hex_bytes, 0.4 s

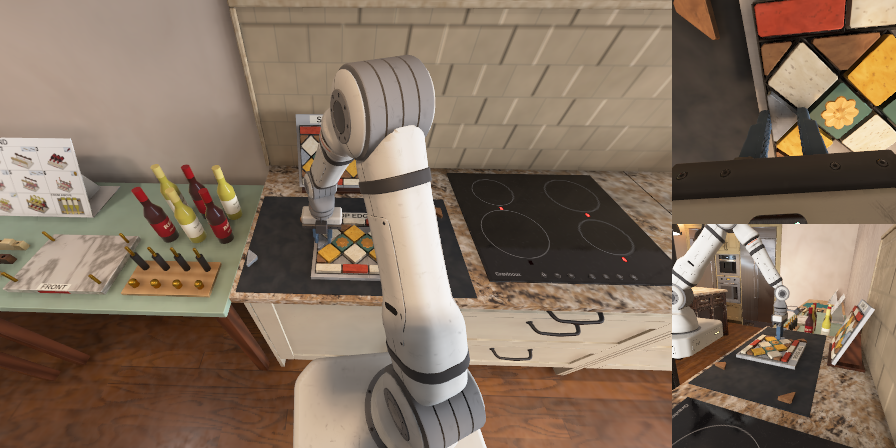R -40 650 514, -1 100 0, 100 1 -3, 28. Base. Camera 1603, 0 75 66, 100 0 0

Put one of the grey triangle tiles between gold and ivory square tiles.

8027FF80D8008008009BA800800800
